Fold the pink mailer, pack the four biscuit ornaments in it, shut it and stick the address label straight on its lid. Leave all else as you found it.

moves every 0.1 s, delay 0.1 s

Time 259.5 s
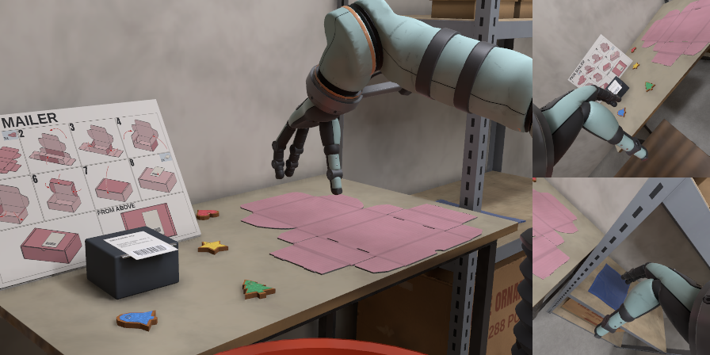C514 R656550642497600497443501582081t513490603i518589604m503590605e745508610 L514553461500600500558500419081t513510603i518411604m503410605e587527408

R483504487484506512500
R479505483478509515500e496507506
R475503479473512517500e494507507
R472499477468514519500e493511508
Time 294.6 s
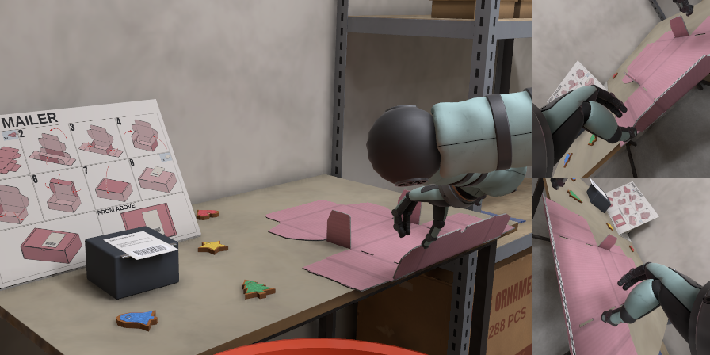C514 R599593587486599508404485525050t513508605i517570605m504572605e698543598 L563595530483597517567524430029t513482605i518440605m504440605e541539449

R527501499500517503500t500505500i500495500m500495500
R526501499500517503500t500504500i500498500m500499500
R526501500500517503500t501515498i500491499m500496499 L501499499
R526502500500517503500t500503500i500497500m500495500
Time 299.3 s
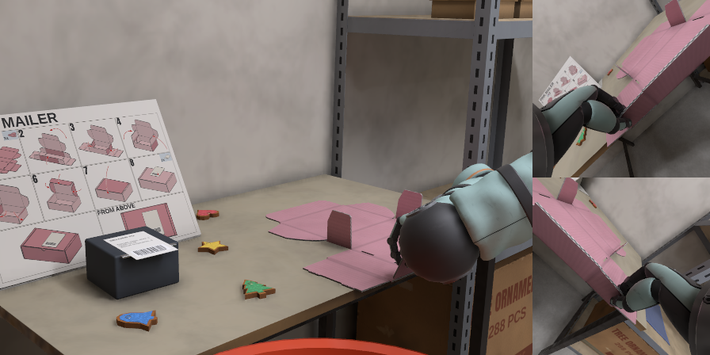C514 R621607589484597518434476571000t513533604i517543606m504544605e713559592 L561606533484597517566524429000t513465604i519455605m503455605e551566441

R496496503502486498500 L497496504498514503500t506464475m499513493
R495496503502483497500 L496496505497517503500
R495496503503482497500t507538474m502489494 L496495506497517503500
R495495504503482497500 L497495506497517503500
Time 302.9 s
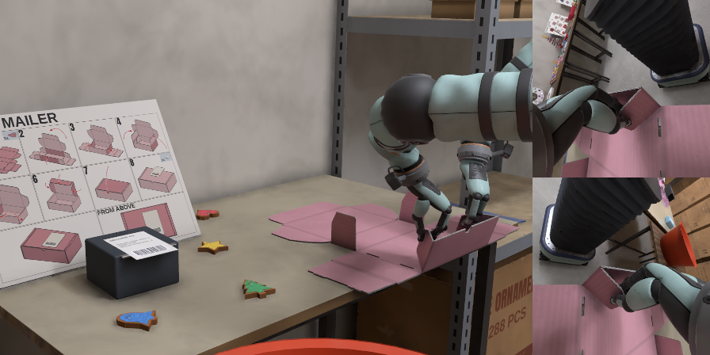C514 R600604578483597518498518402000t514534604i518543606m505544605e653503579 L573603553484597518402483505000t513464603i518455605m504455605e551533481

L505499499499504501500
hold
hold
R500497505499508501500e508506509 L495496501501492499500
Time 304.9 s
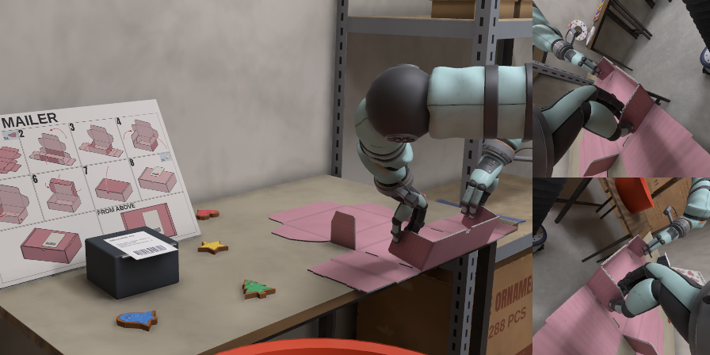C514 R605602589483597518431501428012t513527604i518553605m504550605e678506594 L562602549483597517424499435016t513474604i518445605m504447605e542528462

R506491500499508502500t500496500i500501500m499505500 L499491493502491499500t500503500i500499500m499498500
R507481496498510502500t500492500i500507500m500509500 L504481492502490498500t500506500i500495500m500494500
R508473492497512502500t500498500i500501500m500502500 L507472492502488497500t500503500i500498500m500498500e500470493
R508478493496514503500t500494500i500506500m500505500 L506478492503487496500t500505500i500496500m500495500e501473494
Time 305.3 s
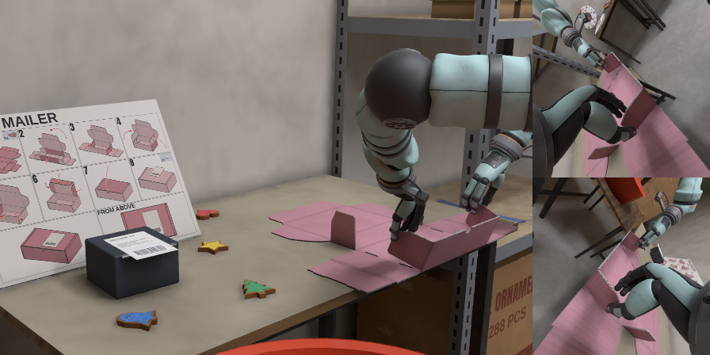C514 R608598589484597518421498438026t513520604i518558605m503559605e683503594 L561597546483597518434502425028t512481604i518440605m503440605e541522458

R507489496494515504500 L504490493503486494500e501483495
R505497499493515505500 L503497495504485492500e500493495
R504500500492515505500 L503500496504485491500i500499500e497509488
R504500499492515505500m500501500 L503501495504485491500e495525481
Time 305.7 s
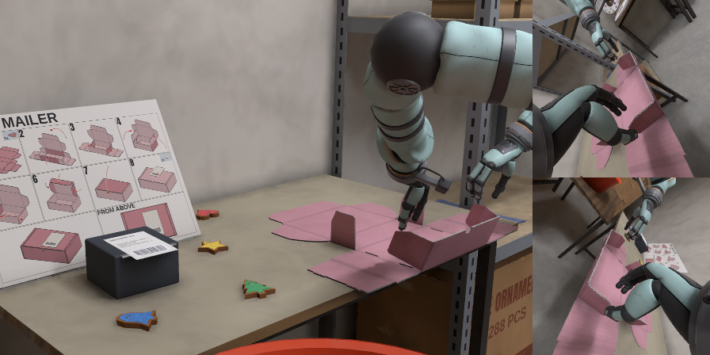C514 R610592587482597513410489458036t513515604i518564605m503564605e691501596 L563592543488597520452512413037t512485604i518437605m503436605e542513455

R505500498492515505500 L502500494504484492500
R505500498492515505500 L502500494504484492500
R505500498493516505500t500499500 L501500495505484492500i500499500
R505500499493516505500 L501501495505484492500
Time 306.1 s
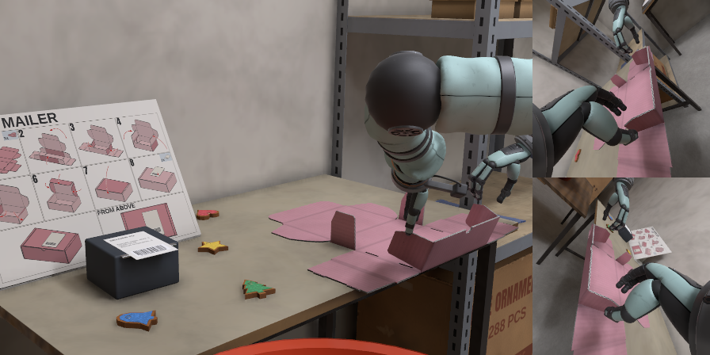C514 R612593587477597506404478483037t513515604i518564605m503565605e701509598 L564592542495597523476521405037t512486604i518436605m503435605e540526445

R505500499492515505500 L501501495505484492500
R505500498492515506500 L501500495505484492500
R505501498492516506500i500501500 L501500495505484492500
R505501498492515505500 L501501495504484492500
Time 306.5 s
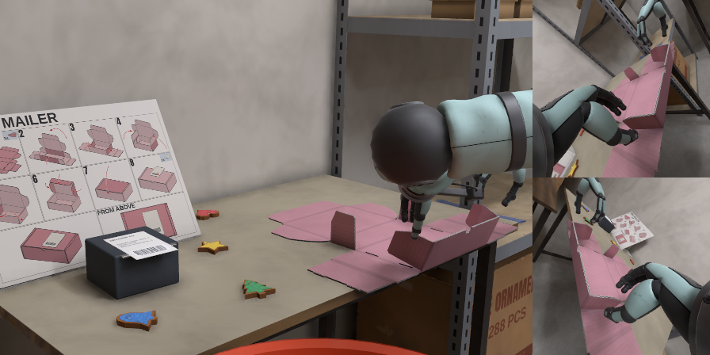C514 R614593586471596501405471510038t512514604i518564605m503565605e710519599 L564593540501596529503529404038t512486604i518435605m503435605e541538437

R505500498493515505500 L502501495504485492500
R505500499493516505500e508515499 L502501495505485492500
R505501498492516505500m500501500e506514499 L502501495505484492500t500501500m500499500
R505501497492515505500 L502501495505484492500
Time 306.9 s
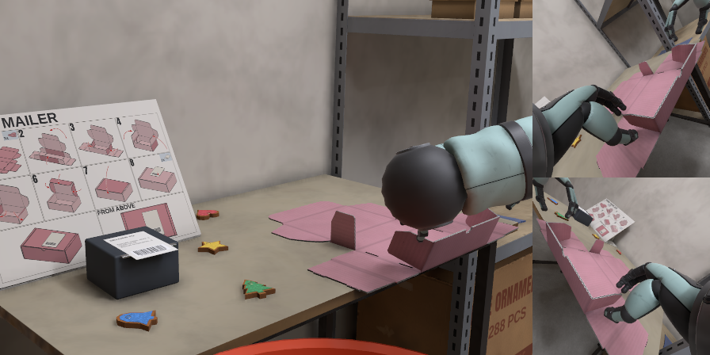C514 R616594586464593498413467536038t512514604i518565605m503565605e715527599 L564594538505593536530533410038t512486604i518435605m503435605e544549432

R505500498493515505500 L501501495504484492500
R505500498493516505500 L502500495504485492500e508519497
R505501498493516505500t500499500 L502501495504485493500i500499500e509519498
R504501498492515505500 L502501495505484493500e511522499
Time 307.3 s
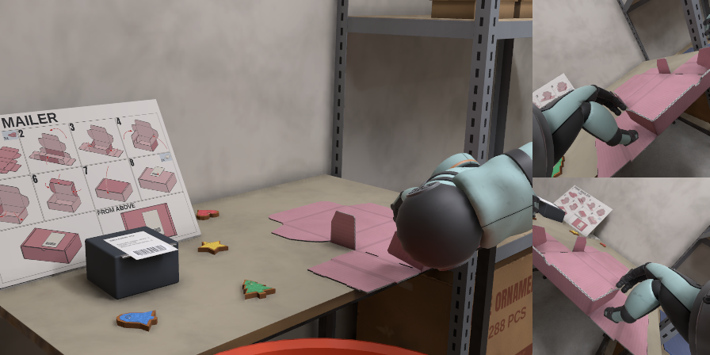C514 R617595585456590496427467560039t512514604i518565605m503566605e717533598 L565594536507590544554533423039t512486604i518435605m503435605e548558429

R504500498492515505500 L502500495505484492500e512522499
R505500497493516505500 L502501495504484492500
R505501497494515505500 L502500496504486493500
R503500498496509503500 L502500497502491496500
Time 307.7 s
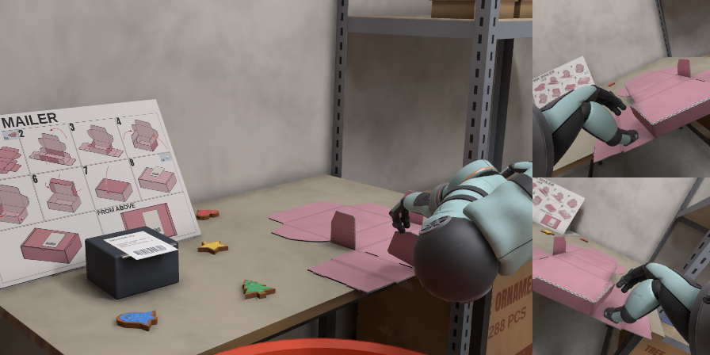C514 R619595585448586497446470579040t512513604i518565605m503566605e718540597 L565595535507586551575530441040t512487604i518434605m503435605e553568428

hold
hold
hold
R497511503500499500500t500499500i500501500m500501500 L499510504t500501500m500499500
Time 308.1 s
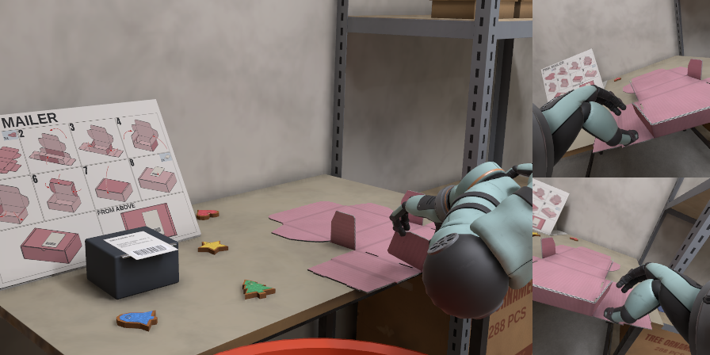C514 R620595585446584498454472584040t512513604i518565605m503566605e718542596 L566595534506584553581528448040t512487604i518434605m503435605e555571429

R493522506500498500500t500498500i500502500m500502500e492511499 L498522508t500502500i500498500m500498500
R491521505501498500500i500502500e489511499 L499521510500501501500
R490515501501498500500t500498500i500503500m500502500e488510499 L501515510500502501500t501503500i500498500m500498500
R488506496501497499500t500498500m500502500 L505507511500503501500i500498500m500498500
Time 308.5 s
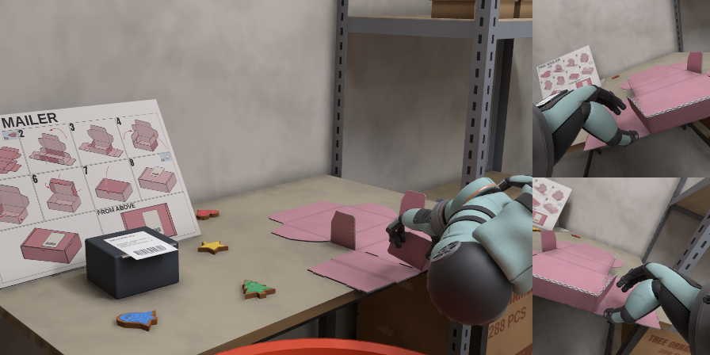C514 R617603586446584497452472583042t512512604i518567605m503567605e715546596 L565603537505584553580528447042t512488604i518433605m503433605e557574431

R486499491502495499500t501500500i499500500m500500501 L510500514499505502500t500500501i499500500m501500500
R486498488502495499500i500499500m500499500 L512497514499505502500m500501500
R487498487501496499500t500503500i500497500m500497500 L513497512499505501500t500497500i500503500m500503500e498499516
R490498487500497499500t500505500m500498499 L512498509499504500500t500495500i500503500m500502500e498499513
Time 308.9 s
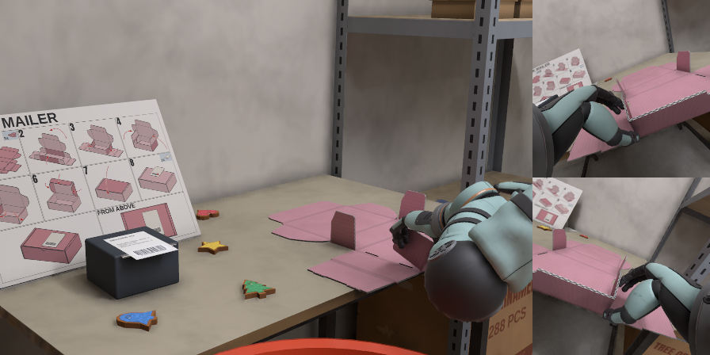C514 R611605583448585496446471579044t513511604i517568605m503568606e709549596 L568605543507585552576529442044t513489605i517432605m504432605e558576437

R493499487500498499500t501515498i500491499m500495499 L512499506499503500500t501484497i500510499m500505499e501501510
R496499487500499499500t502527494i500483497m500491498 L512499503t502471492i500519496m500510497e502502507
R499499487499500499500t503534488i499477494m500488497 L511499501500501499500t504466486i500523493m500512496e502502505
R500499488499501499500t502518493i500487496m500494498 L510499499499501499500t502482494i500513496m500506498e502503503
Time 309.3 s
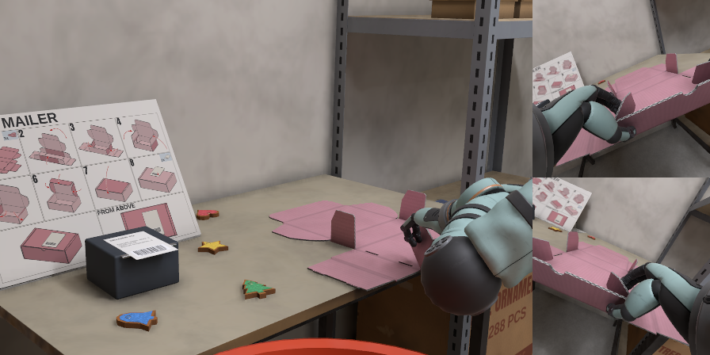C514 R607605578449586494443472577024t513524603i518559605m503562604e705551596 L573605547509586550573529438023t513475603i517442604m504438604e558576441

R501499489499502500500t501505499i500491498m500493499 L509499498499501499500t501497500i499508498m500506500
R501499489t501501501 L509499499499501498500t501502503i499507499m500503501
R500500490499501499500t502503500i500490497 L507499499t502499501i500508498
R500499493t503507498i500491497m500496500 L505499499t503494499i500507499m500504500
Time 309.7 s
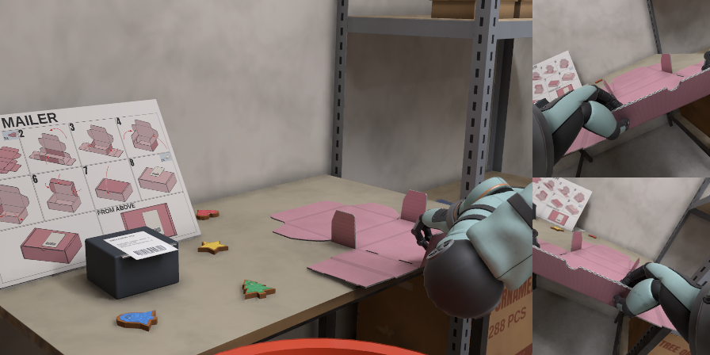C514 R608605574450586494445473579004t512535600i517551603m503553603e704553595 L577605546511587549573526437005t512466601i517450603m504447603e559577442

Rt503506499i500494499 Lt503493498i500505499m500503500
Rt502503500i500496500m500498501 Lt503496500i500503500m500502501
Rt502500501i500497500 Lt503498500
Rt502498501i500499500m500500501 Lt503500500i501502500
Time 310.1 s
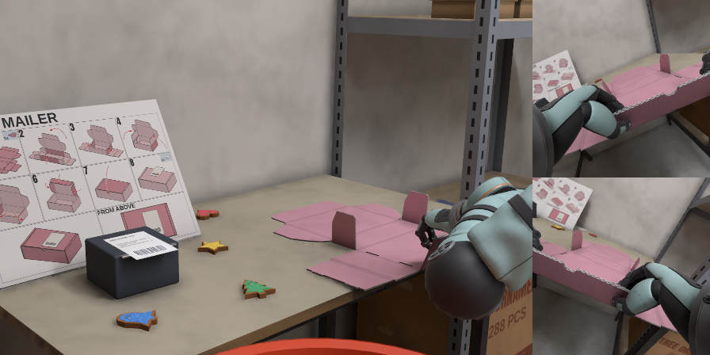C514 R608606572451587494445474579004t512533602i518550604m503551604e703554595 L578605546511587549573526437005t511467603i517451604m504449604e559578442

Ri500498500m500499500 Lt502500500i500501500
Ri500499500 Lt501500500m500500501
R501498501500500501500t500501500 L499498499t500499500m500499500
R502498503501500501500t499501500i500500499m500501500 L496498498501501501500i500499500
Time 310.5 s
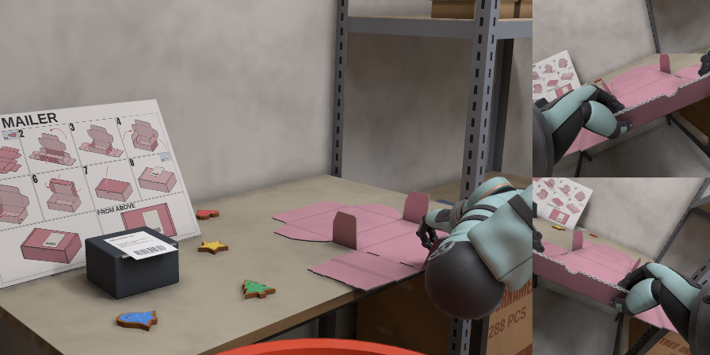C514 R607606572451587494445474579007t513531603i518550605m503551604e703554595 L578605546511587549573526437006t512469603i517451604m504450604e559578442

R502498505t499500500i500501500 L495498498t499500500i500498500m500498500
R503498505501499501500t499501499i500501500m500501500 L494498497501500501500t499499500i500500499m500499500
R504497506t500501499m500501500e504493502 L493497497501500501500t499500500i500500499
R505497506501500501500t500499500i500501500m500502500e504493502 L493497496t500501500i500499500m500498500
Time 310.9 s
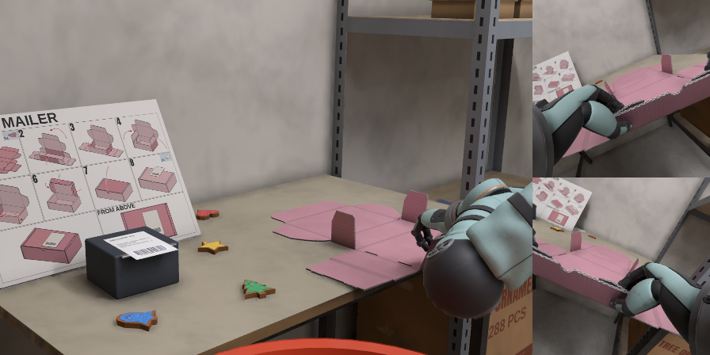C514 R608605575449586495445472579009t512530603i518552605m503552604e705553595 L576605545511586550572528437009t512470604i517449604m503448604e558577440

R507498507501501501500t500491500i500508500m500508500 L492498494501499501500t500510500i500491501m500492500
R509498508500502500500t500493500i500505500m500503500 L491498492501498501500t500506500i500495501m500497500
R511498509500503501500t500488501i500510500m500507501 L490498490501498500500t501512500i500490501m500493501
R513498510500503501500t500495501i500503500m500503501 L488498488501497499500t501504500i500496500m500497500
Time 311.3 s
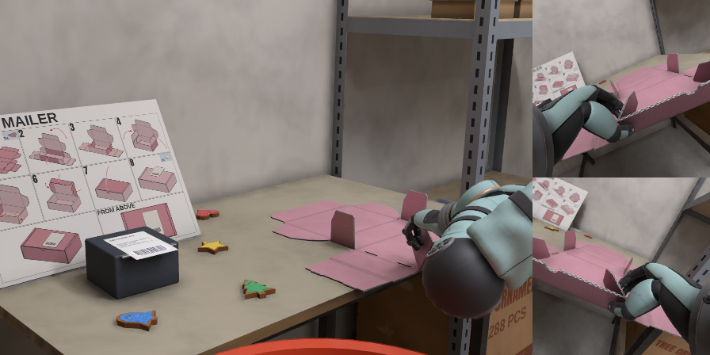C514 R611605578448586496447471580022t512523603i518558605m503557604e708551596 L571604543509586551573529438022t512478604i517442605m503443604e557575437

R515497510499503501500t500492501i500507500m500508500 L489497486501496499500t501508500i500492500m500492500e497495487
R515493508499504501500t500492500i500507500m500509500 L491494485501496499500t500508500i500493500m500491500e497494487
R513483500 L498483487e496492490
R509474494501500500500t501498500i500500501m500501500 L503473490500500501500t500502500i501500500m500498500e493489496
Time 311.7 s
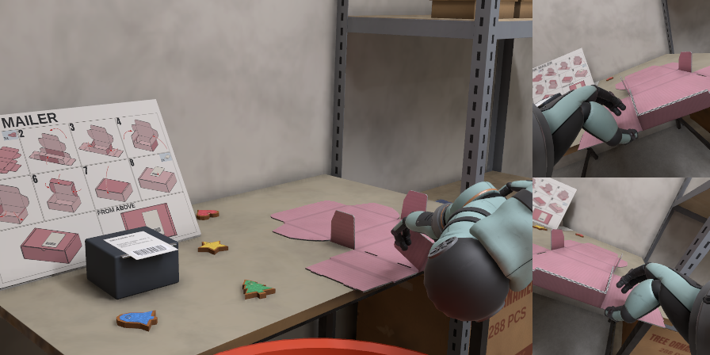C514 R618603582447585498451472583040t512514604i518566605m503566605e714549595 L567602537508585553577529443041t513487604i517433605m503434605e556573431

R502478494502495499500t501497500i500501500m500502500 L501478498499505503500t500502500i501500500m500499500
R495487497503490497500i500502500 L497488506498510505500
R491494499504487496500 L493494510497513507500i500499500
R489497500504486496500t500498500m500502500e492484504 L491496512496515508500t500500501i499500500
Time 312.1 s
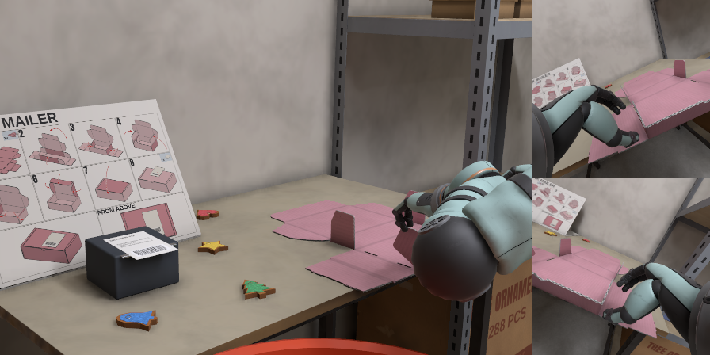C514 R617595580450586496442470576045t513510604i518568605m503568605e716542597 L567595537508586550569532434044t512489604i518433605m503432605e552567430

R488497499504485496500e490484504 L490497513496516508500
R489498499504485496500i500501500e490485504 L490497513497516508500t500499500
R489498499504485496500 L491497512497516508500m500501500
R489497499504485495500t500499500m500501500 L491497512496516508500m500500501
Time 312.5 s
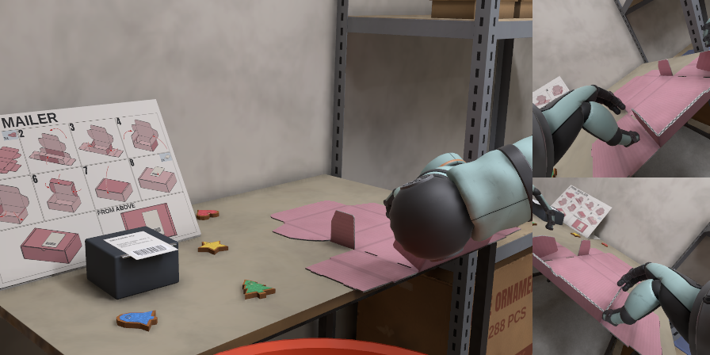C514 R612595580457590491425470559048t513509604i518570605m503570605e712535598 L562595543508590543546535419044t512489605i517433605m503432605e546557434

R489498499504485495500 L491498513496516508500t500495500i500503500m500501500
R489498499505485496500t500499500i500501500 L491498513497516508500t500499500i501501500m500501500
R488497499505485496500 L491497513497516508500t500495500i500503500m500502500
R488497499504485495500t500499500i500501500m500501500 L492497512496516508500t500501500i501500500m500500501
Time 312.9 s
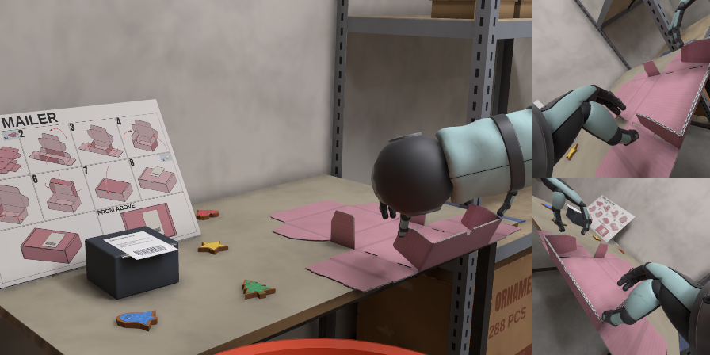C514 R607595580466593489412472537050t513508604i518570605m503571605e706529600 L558595549506593536520534408040t513486604i518434605m503433605e542546441

R489498499504486495500 L492497512496515508500m500501500
R489498499504486496500t500499500i500501500 L492497513497515508500t500501500e499457533
R489497499504485496500t500499500 L492498513497516508500e504447542
R489497499505485496500t500499500i500501500m500501500 L492498513496516508500i499501500
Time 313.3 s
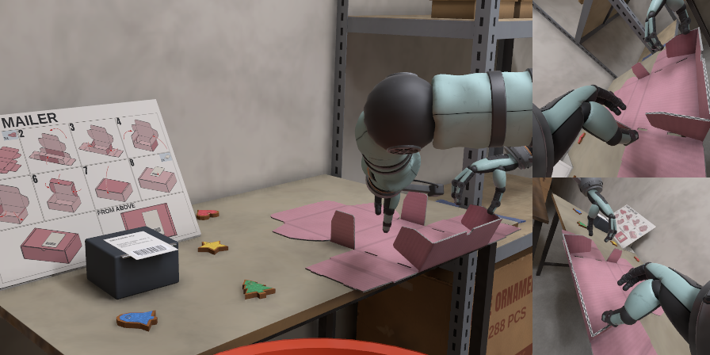C514 R602595580474596488404476518051t513508604i518571605m503571605e697521600 L554595554503595531497531405040t512487604i518434605m503434605e541530453

R489498499505485496500t500499500 L491497512496515508500m500501500
R489498499504485495500t500499500i500501500m500501500 L489495512496515509500m500501500
R488497498504486495500t500499500 L490495512496515509500t500495500i500503500m500502500
R488497498505486495500t500499500i500501500m500501500 L492497511495515509500t501500500i501500500m500500501e522491536
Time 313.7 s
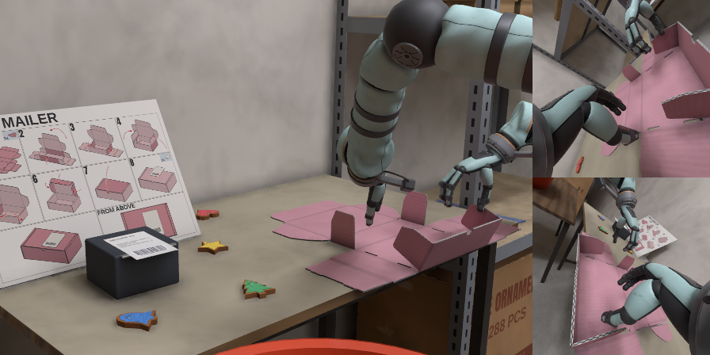C514 R597595580484598489402483490053t513507604i518572605m503572605e684510596 L549594562497597526467523409038t512486604i517435605m503435605e549508475

R488497498505485495500t500499500 L493498511495516509500t500500501m500501500e517502528
R488497498505485496500t500499500i500501500m500501500 L492499511496516509500t500501500i500499500e513509522
R489498498505485496500t500499500 L492499512496515508500i500501500e512514521
R489498498505486495500t500498500i500501500m500501500 L492498512496515508500t500499500i499500500e510518518
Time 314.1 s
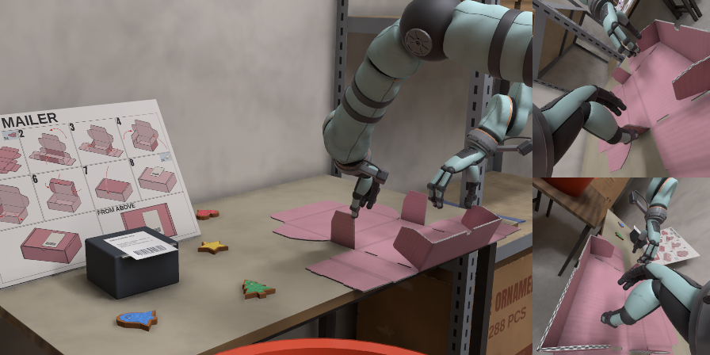C514 R591594579493600494406491467055t513506604i518573605m503573605e669501589 L545594567490597521443512419037t513485605i518436605m503436605e556507487

R489498498505486495500t500499500 L492498512497515509500i500501500e507523516
R490498498504486496500e478504487 L492498511497514508500e508525514
R494498498503492498500e487507494 L496499506498508505500
R499498499501498499500
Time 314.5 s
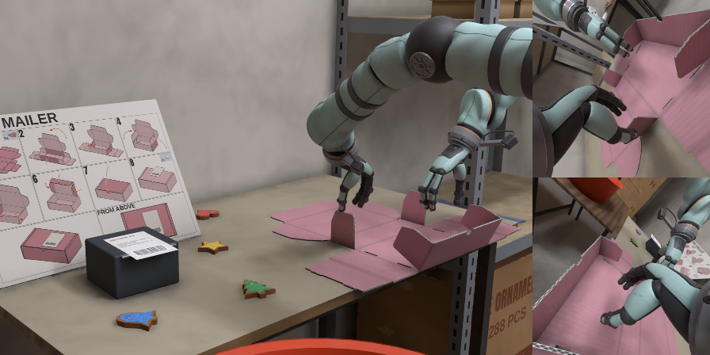C514 R587594579500600499415500448056t513505604i518574605m503574605e657500582 L541593572483597519426501433036t513485605i518437605m503436605e560515494

hold
hold
hold
hold
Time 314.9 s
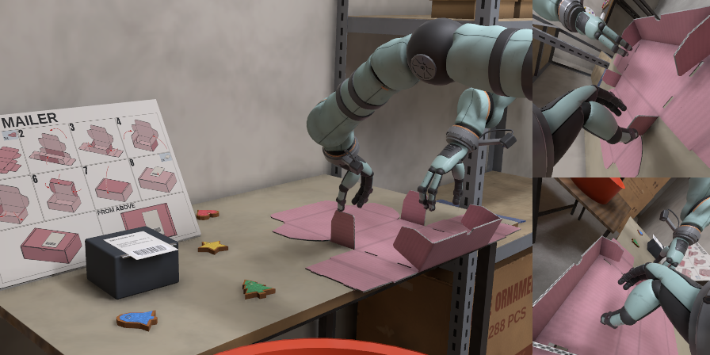C514 R587594579500600500415500447056t513505604i518574605m503574605e657500581 L541593573483597519426500433036t513485605i518437605m503436605e560515494

R497512500t500497500i500503500m500503500e498517504 L500503502500501500500t500497499i500501500m500501500
R494524501t500498500i500502500e494529505 L499507505t500492499i500505500m500502500
R493527502t500494500i500505500m500506500 L499508506t500499500i500501500m500501500
R493526501t500498500i500502500m500502500 L499508505t500494499i500504499m500503499e503524504
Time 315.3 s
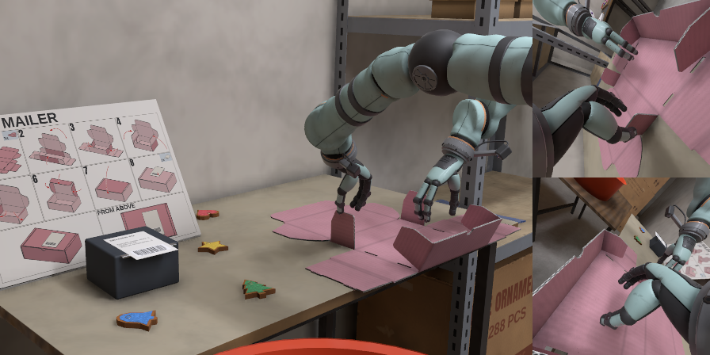C514 R585601580501600500415500447060t513503604i518576605m503576605e655506582 L540596574483597519425500434029t513480604i518439605m503438605e561519496

R495524500t500496500i500504500m500504500 L500508503t500501500i500501500m500502500e503523502
R498522499 L501508500t500498500i500502500m500501500e504521503
R500519499 L501509499t500492498i500506499m500502499e504520502
R501516499 L502509498t500501500i500500501m500501500e504519502
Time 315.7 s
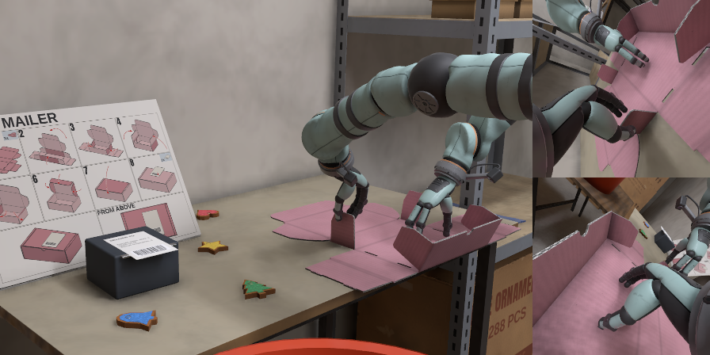C514 R582612580501600499415500447069t512498604i518580605m503581605e652517582 L539600576483597519425500433026t513479604i518441605m503439605e562527497

R502510499 L502506498t500495499i500503500m500503500e503513502
Lt500504501i500499500m500500501e502507502
R502510500i500501500m501501501 Lt500499500i500503499
Rm501501502 Lt501493498i499507498m500502499
